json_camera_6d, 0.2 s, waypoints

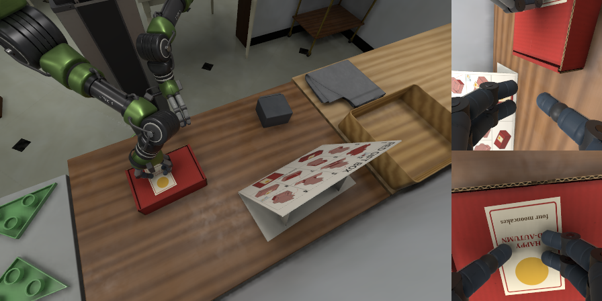R -231 74 683, -3 47 88, 88 -40 25, 30, tips 0 -24 145, 12 23 146, -12 22 146. L -144 -99 693, 37 91 20, -31 -8 95, 20, tips 0 19 146, 12 -18 146, -12 -18 147. Base. Camera 736, 3 -47 -88
{"right": {"position": [-0.231, 0.074, 0.683], "rotation": [-0.469, -0.788, 0.399, 0.882, -0.401, 0.246], "gripper": 0.030, "thumb": [0.000, -0.024, 0.145], "index": [0.012, 0.023, 0.146], "middle": [-0.012, 0.022, 0.146]}, "left": {"position": [-0.144, -0.099, 0.693], "rotation": [-0.876, 0.413, -0.247, -0.306, -0.081, 0.949], "gripper": 0.020, "thumb": [0.000, 0.019, 0.146], "index": [0.012, -0.018, 0.146], "middle": [-0.012, -0.018, 0.147]}, "base": [0.000, 0.000, 0.000]}

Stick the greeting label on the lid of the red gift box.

{"right": {"position": [-0.220, 0.096, 0.676], "rotation": [-0.469, -0.788, 0.399, 0.882, -0.401, 0.246], "gripper": 0.032, "thumb": [0.000, -0.025, 0.146], "index": [0.012, 0.024, 0.147], "middle": [-0.012, 0.025, 0.147]}, "left": {"position": [-0.144, -0.099, 0.693], "rotation": [-0.876, 0.413, -0.247, -0.306, -0.081, 0.949], "gripper": 0.019, "thumb": [0.000, 0.018, 0.145], "index": [0.012, -0.018, 0.146], "middle": [-0.012, -0.018, 0.147]}, "base": [0.000, 0.000, 0.000]}
